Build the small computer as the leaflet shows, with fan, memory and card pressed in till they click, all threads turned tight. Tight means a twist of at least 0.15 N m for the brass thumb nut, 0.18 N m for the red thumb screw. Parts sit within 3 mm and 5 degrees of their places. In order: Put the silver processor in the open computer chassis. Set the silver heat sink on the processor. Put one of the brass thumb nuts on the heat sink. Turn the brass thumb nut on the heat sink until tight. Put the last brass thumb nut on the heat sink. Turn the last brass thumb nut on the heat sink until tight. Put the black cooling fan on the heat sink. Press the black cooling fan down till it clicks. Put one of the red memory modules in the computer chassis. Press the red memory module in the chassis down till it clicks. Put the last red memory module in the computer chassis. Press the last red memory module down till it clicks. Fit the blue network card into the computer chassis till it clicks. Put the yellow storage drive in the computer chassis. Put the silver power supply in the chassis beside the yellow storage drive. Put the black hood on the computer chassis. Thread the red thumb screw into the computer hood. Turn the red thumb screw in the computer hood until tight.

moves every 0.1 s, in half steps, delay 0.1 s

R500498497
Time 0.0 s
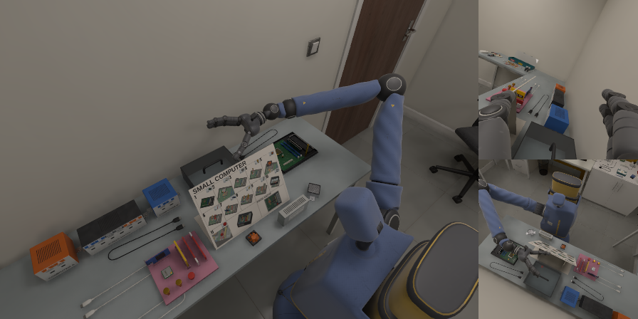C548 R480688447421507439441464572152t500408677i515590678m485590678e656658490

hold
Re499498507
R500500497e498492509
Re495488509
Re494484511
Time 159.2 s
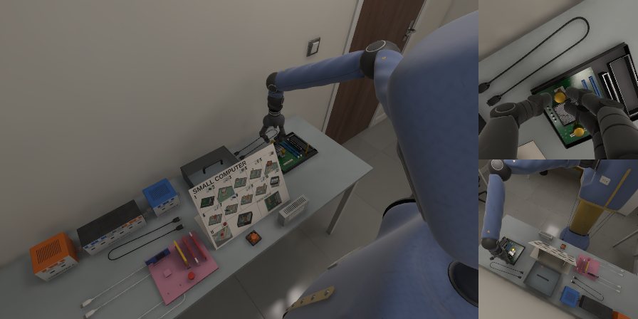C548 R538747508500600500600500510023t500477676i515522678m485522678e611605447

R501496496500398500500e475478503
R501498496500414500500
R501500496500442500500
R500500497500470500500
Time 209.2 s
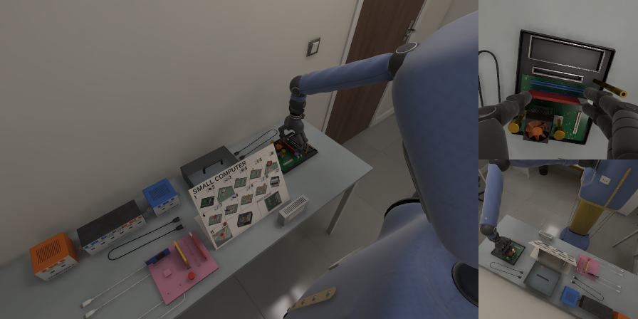C548 R563750504500600499569500428094t500439676i515556678m485556677e632605443

R504534495m500504502
R504538495t500501501m500504503
Rm500505503
Rm500504504
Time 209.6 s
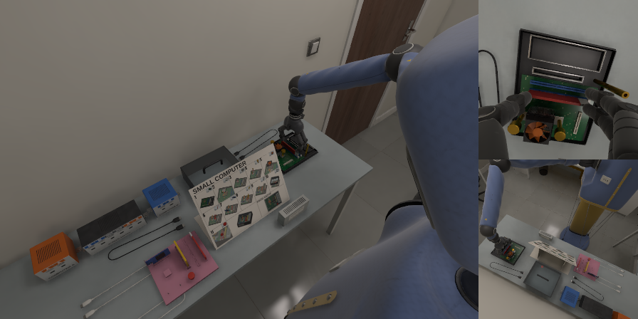C548 R563751505500600498569498428095t500440676i515558678m485557676e630606443

R506526489
R506516489m500504504
R505502491
R505488491t500500501m500506503
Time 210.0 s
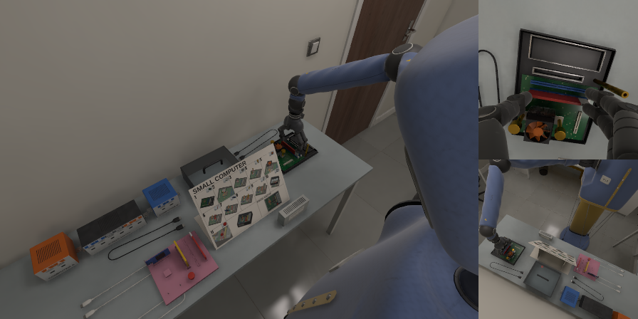C548 R563750505501600497570498428095t500440676i515558678m485557678e630606443

R505486491
Rm500508500
Rt500505499i500496500m500498498
Rt500500499i500501500m500506498
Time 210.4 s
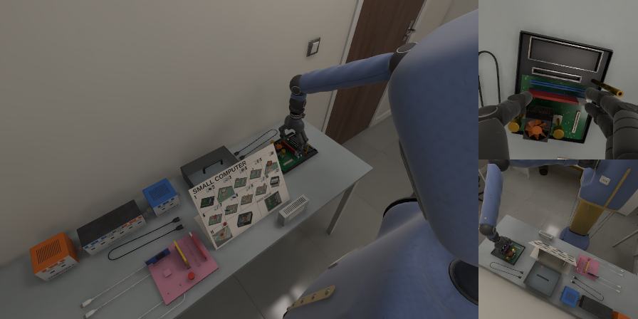C548 R564749504500600499569499428098t500440677i515558678m485563680e633604442

Ri500501500m500497498
hold
R498496499m500497499
R498496499t500500501i500499500
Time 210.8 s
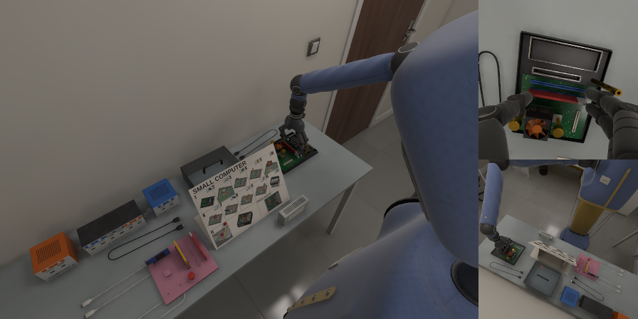C548 R564749504500600500569500428097t500441676i515558678m485562678e634604442

Rt500509500i500493500m500494500
Rt500501500i500499500m500498500
Rt500498500i500502500m500498500
R500498497
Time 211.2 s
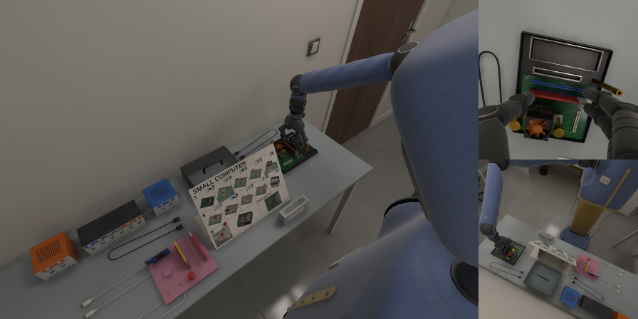C548 R563749504500600500569500428089t500445677i515555678m485558678e633604442

R500488497t500492500i500508500m500505500
R500464497t500485500i500515500m500514500e500486500
R500436497t500477500i500521500m500521500e508470496
R500410497t500483500i500519500m500519500
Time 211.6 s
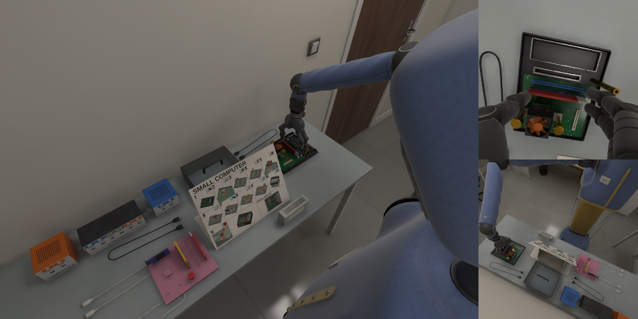C548 R563746504500600500569500428106t500435677i515564678m485564678e634603442

R501394496500500500500t500488500m500512500
R500388497t500493500
R493388492500500500500m500502500
R487392481502500501500t500499500e518466491
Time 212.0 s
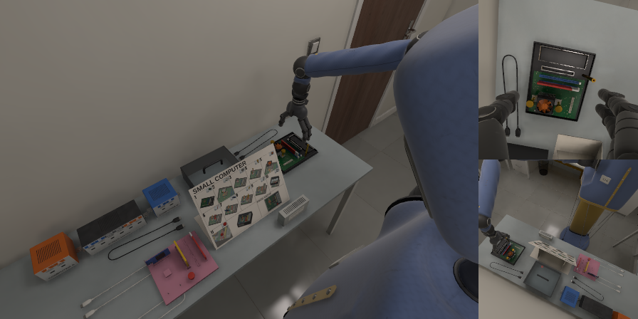C548 R563725504499600501569501428145t500415677i515583678m485583678e641594440

R472400467505502504500e526466487
R457416445508502506500
R444434429511502506500
R436452420514504509500
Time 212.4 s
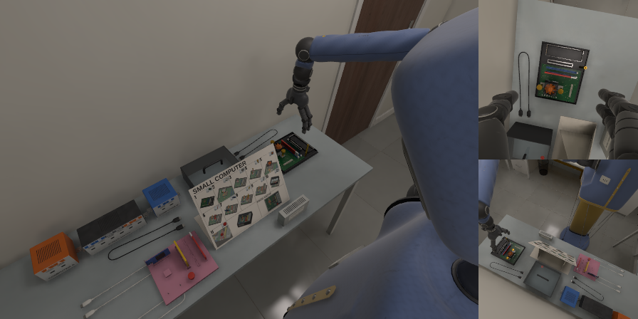C548 R558704498496600505569506428146t500414677i515583678m485584678e649587436

R432462416514504511500
R431470413514502511500e513494493
R431476410514502511500
R428478411514504511500
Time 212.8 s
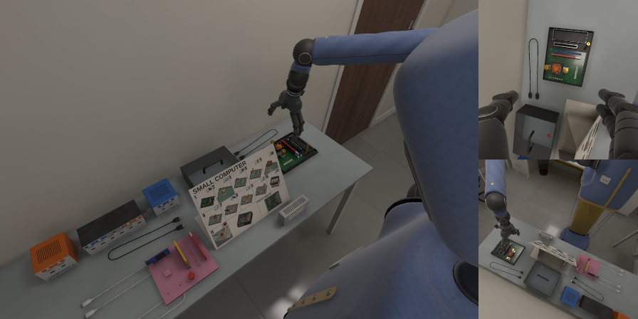C548 R546696482490598515566518427146t500414677i515583678m485584678e653585434

R431484410513504513500
R431486410513504513500e480498509
R428486411511504512500e461492517
R427486412511502509500e445490523
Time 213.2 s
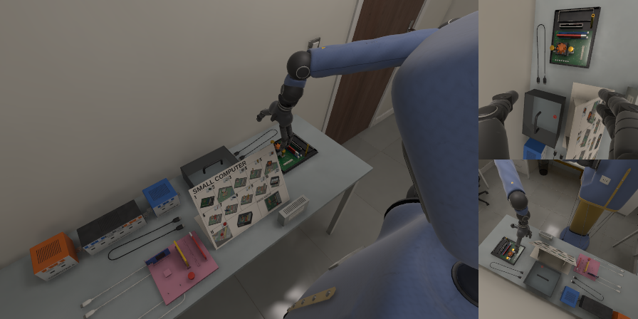C548 R529692461481594528561533428146t500414677i515583678m485584678e649585436

R428488411508502506500e433488525
R428488411505504507500e422488527
R428488411503504505500e406484527
R430488412500504503500e395480525
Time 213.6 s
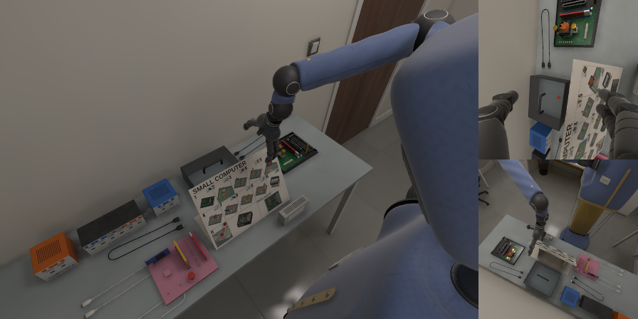C548 R513689442476591534557542429146t500414677i515583678m485584678e633581442

R430488412497504500500e386478520
R428486414494504498500e382476515
R427486412491504495500e379478510
R427486412488504496500e382476502
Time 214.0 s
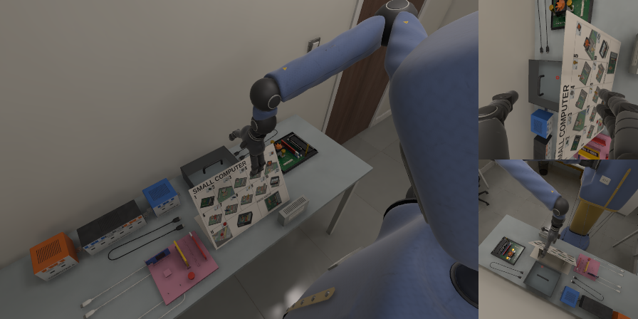C548 R498687423477591534554541427146t500414677i515583678m485584678e605575446

R428488414487504494500e383464492
R432488416485502493500e387444480
R430488418485502490500e387424470
R429488416483504489500e390440467
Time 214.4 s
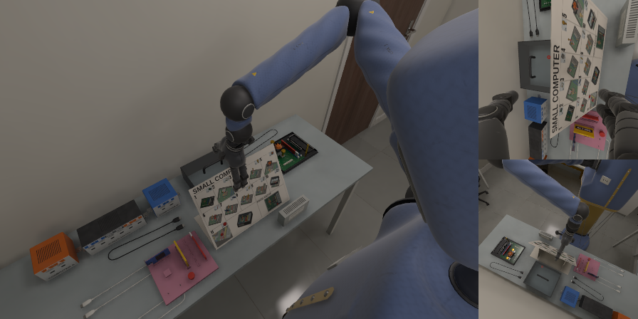C548 R483685405482595526553532422146t500414677i515583678m485584678e577565444

R427492415482504490500e400474471
R427500415482502490500
R429506416482502490500
R429514416484504492500
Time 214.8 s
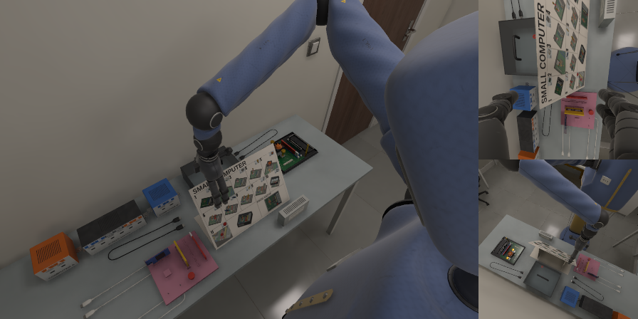C548 R468685386490598515553517417146t500414677i515583678m485584678e552557436

R431526420485502493500e411534474
R437546426486502491500e415544475
R448564437489502494500e428558480
R472586462493500497500e452572492
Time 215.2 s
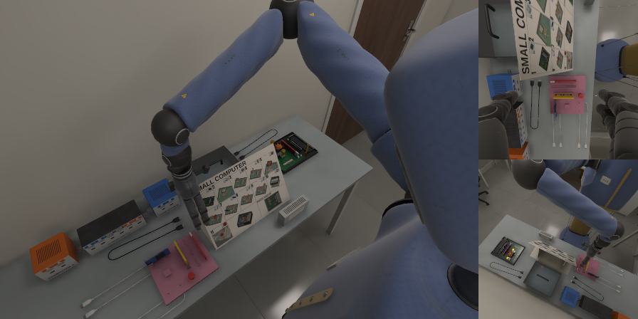C548 R453691368498600503552504415146t500414677i515583678m485584678e531564429

R488602483e470580502
R498608496e482586506
R501610498e485582503
R501610498e486582499
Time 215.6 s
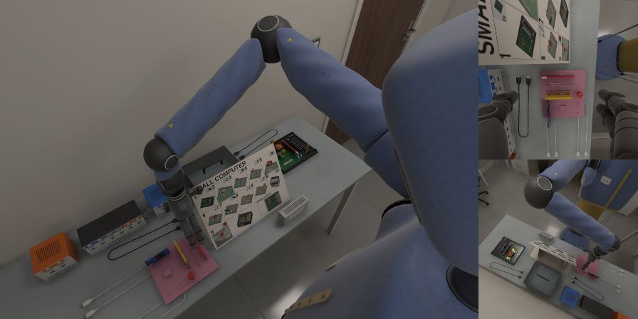C548 R449712363501600500552499415146t500414677i515583678m485584678e521580427

R501604498e495586503
R501592498
R503578500e500572500
R503562497e504562501
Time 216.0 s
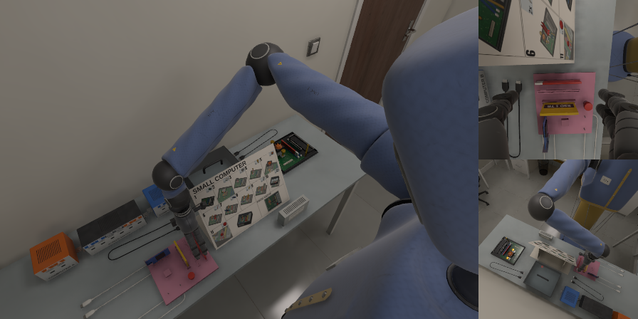C548 R449735363500600500552500415146t500414677i515583678m485584678e518597427

R500536497e504538501
R500514497e498512499
Re498504499
hold
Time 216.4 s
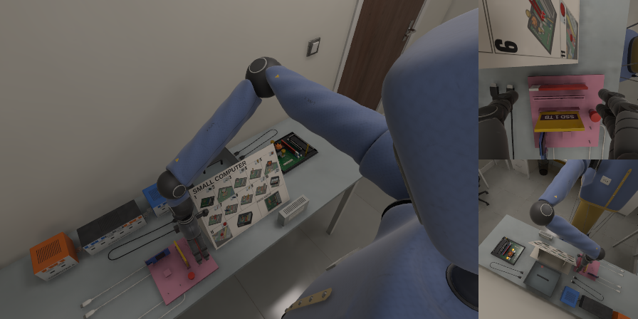C548 R449745363500600500552500415146t500414677i515583678m485584678e518605426

R500496500
hold
hold
hold
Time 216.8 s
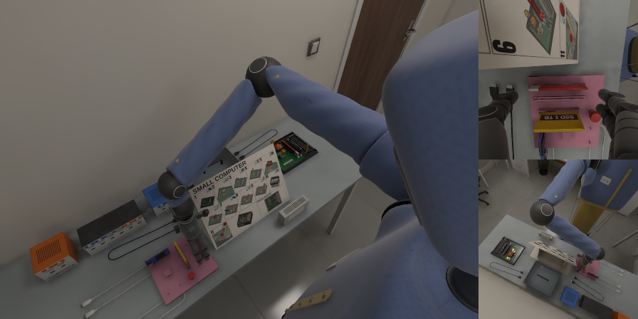C548 R449745363500600500552500415146t500414677i515583678m485584678e518605427

R500512497
R501526498
R501536498501502498500
R501538498
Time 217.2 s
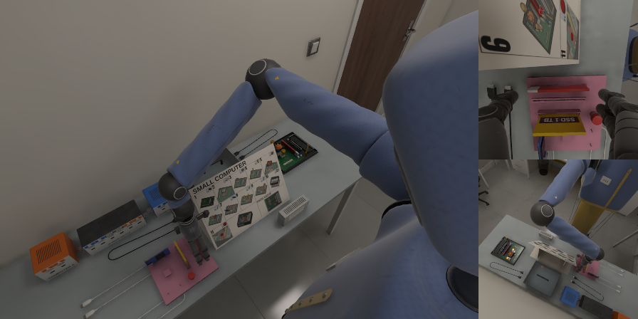C548 R449748363500600500552500415146t500414677i515583678m485584678e518607426

R500532497
R500520497
R500508497
hold
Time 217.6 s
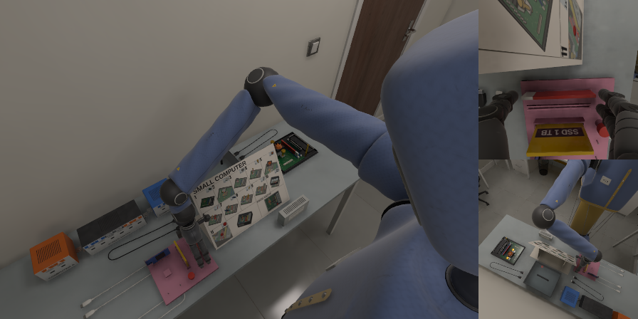C548 R449755363501600500551500414146t500414677i515583678m485584678e517613425

R500498497
hold
Rt500505499i500493500
Rt500503499
Rt500504499i500493500
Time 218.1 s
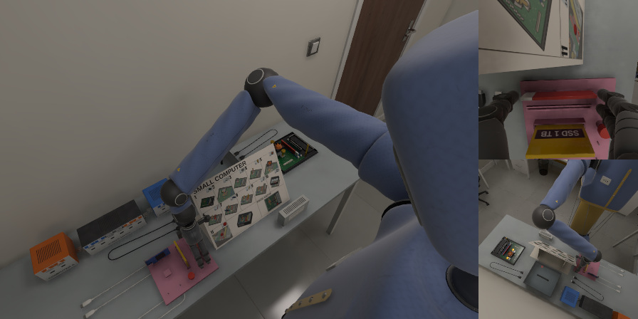C548 R449756363500600500551500414142t500417677i515579678m485584678e517613425

Rt500506500i500493500
Rt500507500
Rt500507500
Rt500507500i500494500
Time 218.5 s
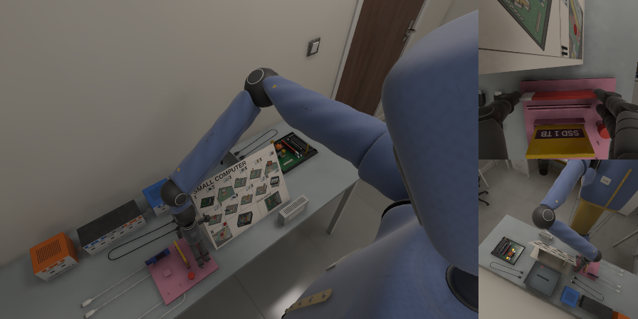C548 R449756363500600500551500414134t500422676i515574678m485584678e517613425

Rt500508500i500490500
Rt500510500i500488500
Rt500512501i500485501
Rt500515501i500482502
Rt500518502i500478503
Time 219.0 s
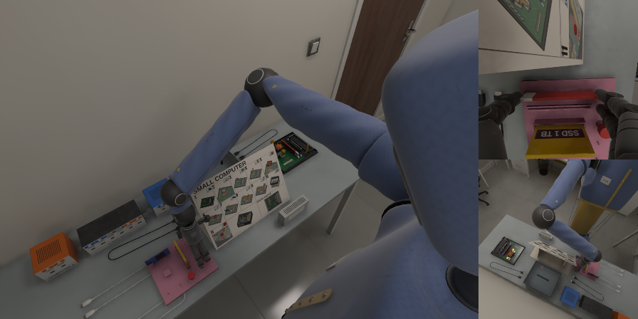C548 R449756363500600500551500414132t500425675i515575677m485584678e517613425

hold
R500496497
R500482497t500504502i500491502
R500464497t500508502i500487503
R500444497t500513502i500482504e507462508
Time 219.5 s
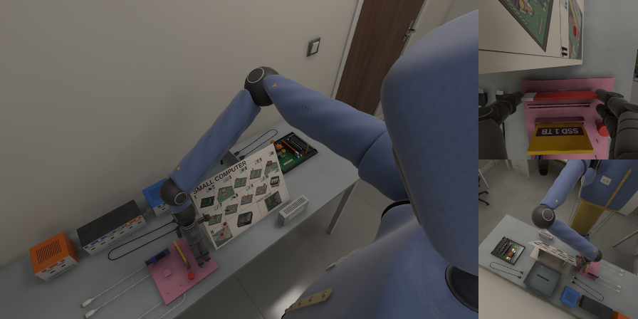C548 R449753363500600500551500414132t500425676i515576677m485584678e517612425

R500430497t500516501i500479503e508452509
R498414499i500476503e511442509
R500402497t500516501e512436510
R497394497e512432507
